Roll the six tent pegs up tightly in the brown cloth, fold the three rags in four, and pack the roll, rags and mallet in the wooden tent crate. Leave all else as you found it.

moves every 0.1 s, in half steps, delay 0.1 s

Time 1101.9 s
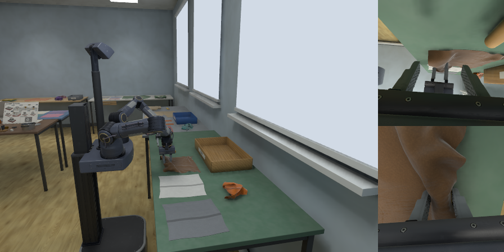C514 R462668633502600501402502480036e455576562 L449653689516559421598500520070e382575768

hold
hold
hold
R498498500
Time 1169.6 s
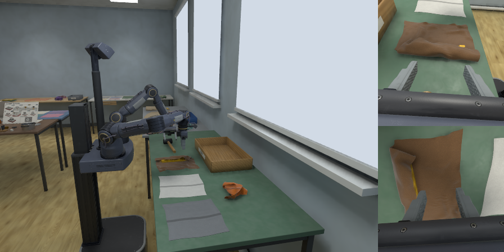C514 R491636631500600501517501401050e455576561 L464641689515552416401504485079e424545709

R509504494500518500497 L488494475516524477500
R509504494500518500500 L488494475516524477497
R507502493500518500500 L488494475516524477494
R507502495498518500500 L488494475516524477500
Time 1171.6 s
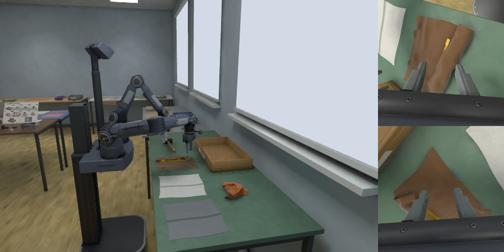C514 R502641626500600500453500412044e455577562 L455637662508584447465552578049e404524688

R505506497500518500500 L494506468512532488500
R505506497498518500500 L493506470512532488500
R505506497498518500500 L493506470512532488497
R505506497500516500500 L493508470512532488500
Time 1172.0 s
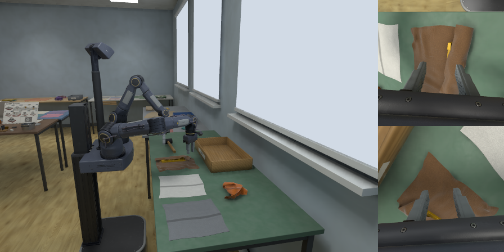C514 R503643625500600500442499419041e456577563 L454638656503588453489547588049e403524683

R505506497500516500500e502514498 L494506468512534488500
R505506497500518500500 L494506468512534488496
R505506497500518498500 L493506472512532488500
R503506496500518498500 L493506472512532488500e497506463
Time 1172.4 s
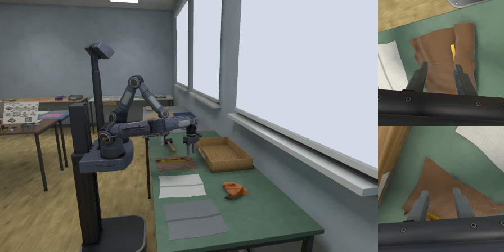C514 R505645624500600500432500427041e456579563 L453640649501592461515538591044e403525677

R503506496500518500500 L495506471512532490500
R505506497500518500500 L495506471512532488500
R504506499500516500497 L495506471512532488497
R503504496500516500500 L495506471510532488500
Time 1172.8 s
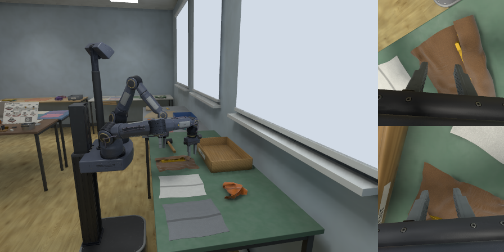C514 R506647623500600500423500437041e456580563 L452642642500595470540527588041e402526670

R505506497500518500500 L495506471512532488500
R505506497500518500500 L495506471512534488500
R502506498500516500500 L495506471512532490500
R502510500500516500500 L498512467512532492500
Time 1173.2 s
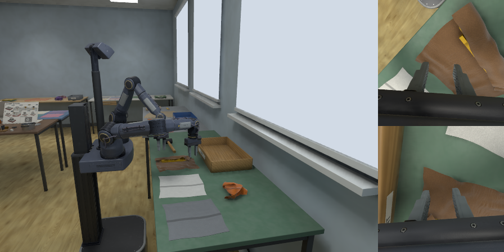C514 R507648622500600500415500447038e456580563 L452643636502598478562516577041e400527663

R500514502500518500500 L501518462511534494500
R498514502500518500500 L503524460511536498500
R498514500500518500500 L505524460511534498497e513532454
R498514500500518500500 L506526458511534498500e511534453
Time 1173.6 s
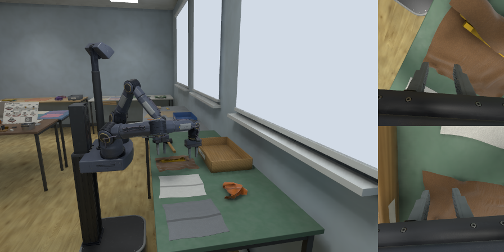C514 R508651622499600500409500459038e457581564 L452648628501599486580508560041e401531655

R498514502498518498500 L504526458511534498500e510536455
R498514502498516498500 L504526458510534500500
R497514504500516500500 L506524458511536498500
R498514502500518500500e504514503 L506524458511536498500
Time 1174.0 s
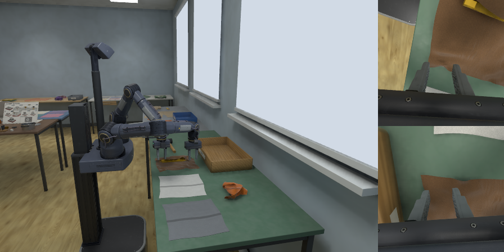C514 R508655622500600500404500471038e457582564 L454653618499600494593503538038e403538645

R500514502500516500500e504516503 L505522462511532498500
R500508500500510500500 L504514478506520499500
L499504492
hold
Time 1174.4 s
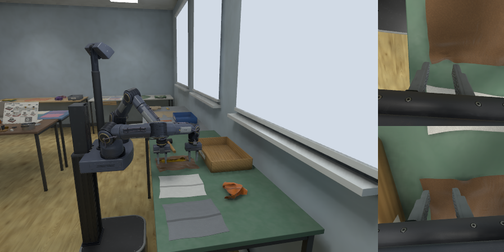C514 R508657622500600500402500480038e457584564 L455657612499600501598500519038e404545638

hold
hold
R502512502 L500512502
R506526503 L502526500
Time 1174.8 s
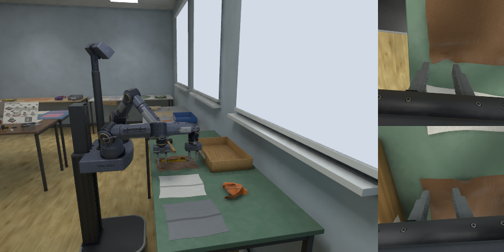C514 R508657622500600500402500480038e457584564 L455657611500600500598500519038e404545638

R508534503 L502534500
R508532503 L502534500
R508534501 L502534502498500498500
R508530501 L500532502
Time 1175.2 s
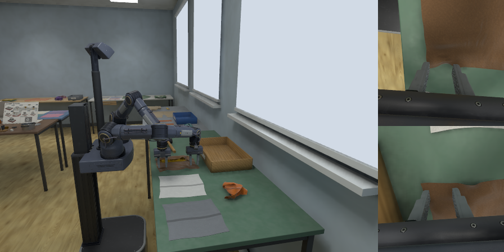C514 R510665622500600500402500480038e459588566 L456665611500600500598500520038e407549637

R504518503 L500520502
hold
L498498500
hold
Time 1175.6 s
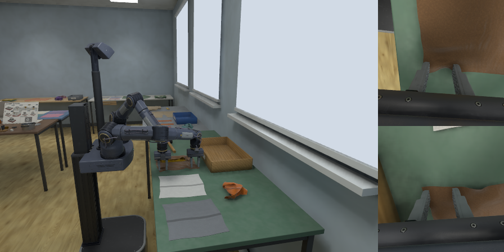C514 R511669622500600500402500480038e459590567 L456669611500600500598500520038e409552636

R498498500
hold
R498500502 L498500502
R498504502 L498504502
R500506500500502498500 L497506504
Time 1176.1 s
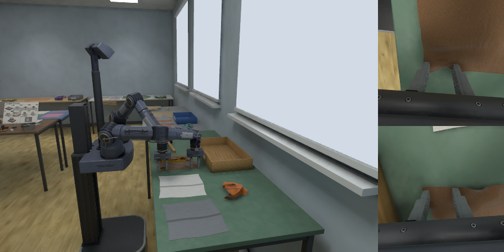C514 R511669622500600500402500480038e459590567 L456669611500600500598500519038e409552636

R500506500 L498506502500498500500
R498504502 L498504502
R498502502 L498502502
hold
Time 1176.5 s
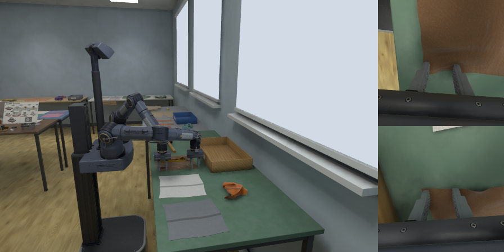C514 R511670622501600500402501481038e459591567 L456670611500600500598500520038e409553636

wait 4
R498496502
hold
hold
hold
R498500502 L498500502
R498502502 L498502502
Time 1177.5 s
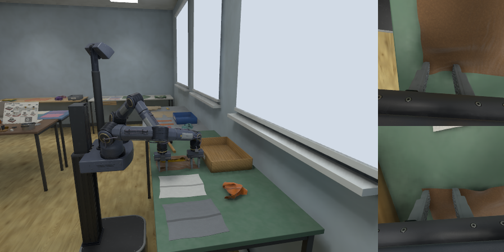C514 R512670622501600500402501481038e459591567 L456670611500600500598500520038e409553636

R498502502 L498504502
R498504502 L498504502
R498504502500500500495 L498504502500500500495
hold
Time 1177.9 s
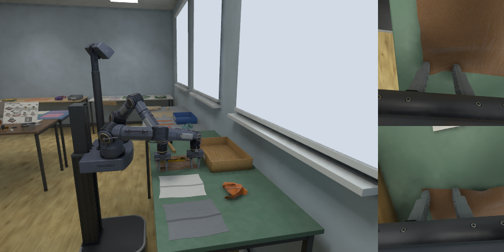C514 R512670622501600500402501481038e459591567 L456671611500600500598500520038e409553636

L498504502500500500495
hold
hold
L498502502
R498504502500500500497 L500502502500500500496
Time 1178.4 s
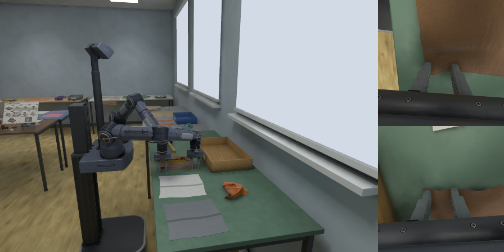C514 R511671622500600500402500481033e459591567 L456671611500600500598500520034e409554636

R496504501
R494502501500500498495 L502504502500500500496
hold
R494504499500500500497 L501502504500500500496
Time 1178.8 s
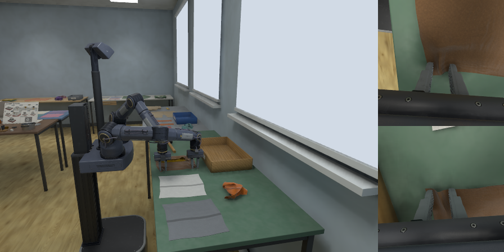C514 R511670622500600500402500481025e459591567 L457671611500600500598500520026e410554636

R494504499 L503502505
R494502499500500500496 L503504505500500500496
R492502501 L502504502
R494504501500500500496 L502504502500500500497
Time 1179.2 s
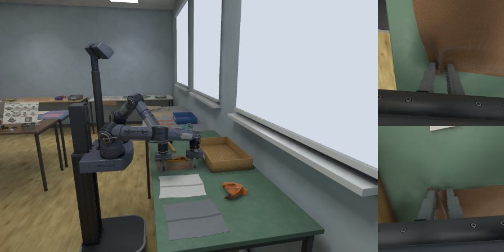C514 R510671622500600500402500481018e459591566 L458671611500600500598500520018e410554636

R494504499
R494502499500500500496 L501502504500500500496
R494502499 L501502504
R494504499500500500497 L502504502500500500497
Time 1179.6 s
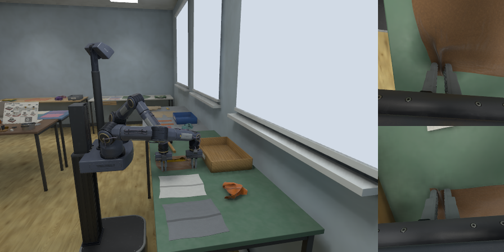C514 R510671622500600501402500480010e459591566 L458671611500600500598500520011e411554636

R492504499 L502504502
R494502499500500500497 L502502502500500500497
R494502499 L502502502
R494504499 L503504505
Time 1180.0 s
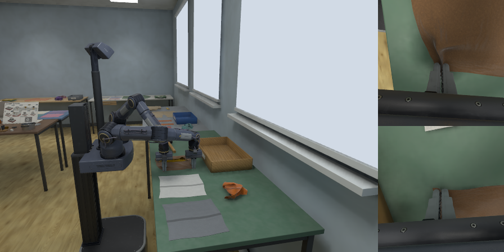C514 R509671622500600501402500480002e459590565 L459671612500600500598500520002e411555636

R492504499
L502502502
R492504501 L502502502
hold
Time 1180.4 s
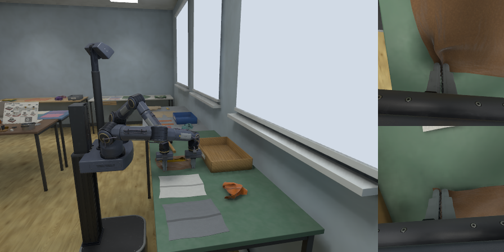C514 R508671622500600501402501480002e458590564 L460671612500600500598500520002e411555637

L499504504
hold
hold
L500504502500500500497
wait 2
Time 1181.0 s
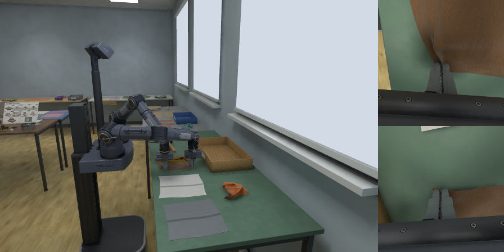C514 R508671622500600501402501480002e458590564 L460671612500600500598500520002e412555637

L497504504
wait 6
R495490503498500500500 L497490508
R494476509 L494478513
R496466513 L494468513
R496464513 L491466515
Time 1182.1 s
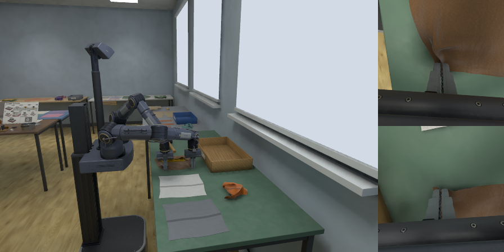C514 R507669622500600500402500480002e458589565 L460669613500600500598500520002e411553638

R495468515498500500500 L493468517
R494470519 L494470519498500500500
R496472522498500500500 L494472521
R494472521498500500500 L494472521498500500500
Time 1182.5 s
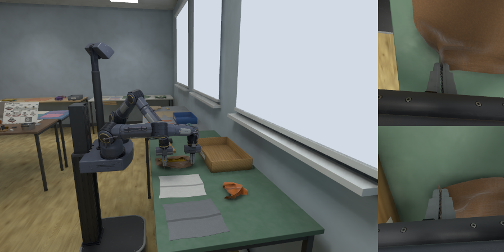C514 R507662625500600499402500480002e458584567 L459662616500600500598500520002e409547641

R492472521 L494472519
R494472521498500500500e503494517 L494472521498500500500
R494472521496500499500e505498519 L494474521496500499500
R494474521496500499500e504494521 L494474523496500499500
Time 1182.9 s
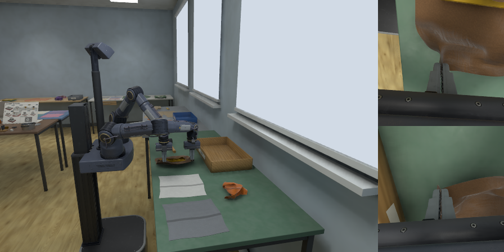C514 R506656630501600498402500480002e459582570 L458656620500600498598500520002e407542645

R494476523494500499500 L494476523494500499500
R493480525492500499500 L493480527492500499500
R493480527490500498500 L493480527492500499500
R493480529490500498500 L493480527492500499500
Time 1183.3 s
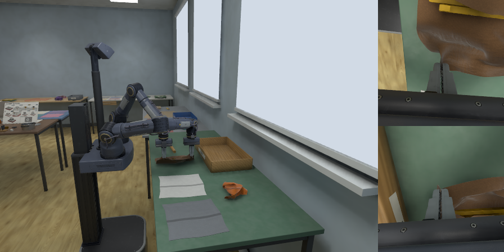C514 R505651634501600494402500480002e459579575 L457652625501600494598500520002e406537652

R493480527491500496500 L491480527490500498500
R491482527491500496500 L491482527490500498500
R491482527490500498500 L491484527490500498500
R493486529490500498500 L493486529490500498500
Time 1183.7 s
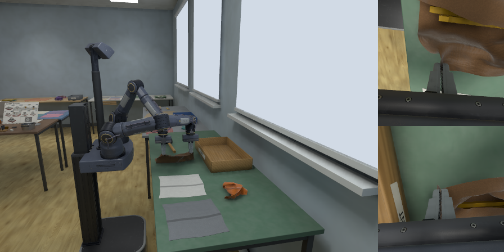C514 R504648640503599487402500480002e460577583 L456648631502599487598500520002e406532660

R492490531490500498500 L492490531490500498500e499486538
R493492529490500498500 L493492529490500498500
R490492531490500498500 L490492531490500498500
R490492531491500496500 L492492531490500498500
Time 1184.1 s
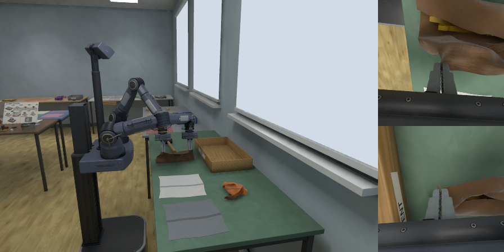C514 R503645646504598479402500480002e460576592 L455645637504598480598500520002e405528669

R493492529491500496500 L492494531490500498500
R493494529488500498500 L493494529491500496500
R493498529488500498500 L491498529489500496500
R491504529486500497500 L491504527486500497500
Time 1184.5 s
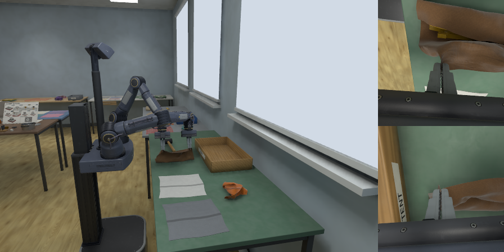C514 R502644653506596472402500480002e459576602 L454644644506596473598500520002e406526680

R491508527486500497500e494524554 L493508529486500497500
R493508527487500496500 L493510529486500497500
R493510525487500496500 L493510527484500497500
R493510527485500495500 L493510525484500497500
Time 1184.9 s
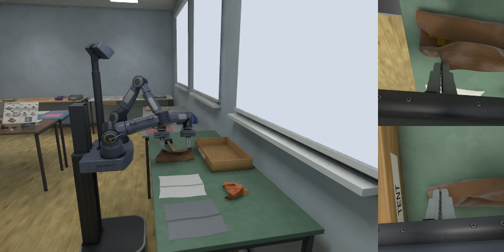C514 R500646659507593463402500481002e458579613 L452646650508593463598500520002e408527692

R493510527484500497500 L493510525486500497500
R491512525486500497500 L491512525486500497500
R492516519487500496500 L492516521486500497500
R495520517487500496500 L495520517486500497500
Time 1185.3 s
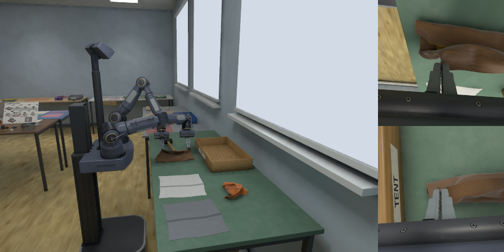C514 R499648665509588453402500481002e454584626 L451648655509588453598500520002e410531706

R495522517488500498500 L495522517486500497500
R495524517488500498500 L495524517488500498500
R495524517488500498500 L495524517489500496500
R493522515488498498500 L495522515489500496500
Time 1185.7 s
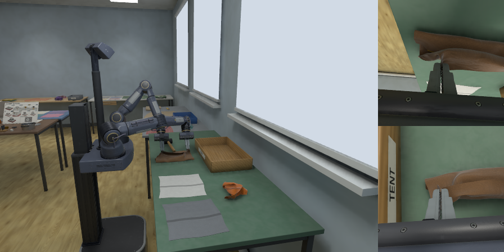C514 R498653669511583445402500481002e448591637 L450653659511583445598500520002e413538719

R495512507492498497500 L496512509492500499500
hold
hold
hold
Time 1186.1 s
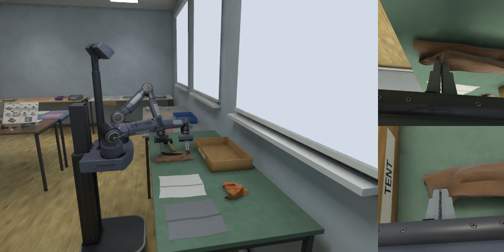C514 R498656671513579440402501480002e442598645 L450656662512579440598500520002e414544728

hold
hold
R497498495 L498500498
R497498493 L499500496
